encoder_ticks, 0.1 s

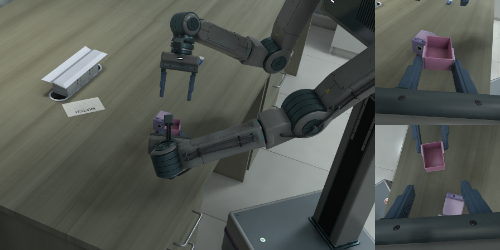R joints 13 3 105 33 -98 -52, 565 -156 180, 26 50 -83, 89 -46 0, 70. L joints 42 -10 31 58 -99 68, 608 -60 116, -40 -85 -34, -90 43 0, 45. Torso joints 851. Camera 1055 957 1013, -35 -71 -61, -93 37 10
2192,2085,3240,2427,930,1454,70,2522,1938,2402,2709,921,2826,45,851

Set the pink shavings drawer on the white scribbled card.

2205,2052,3215,2403,927,1423,70,2518,1936,2407,2709,922,2829,37,851
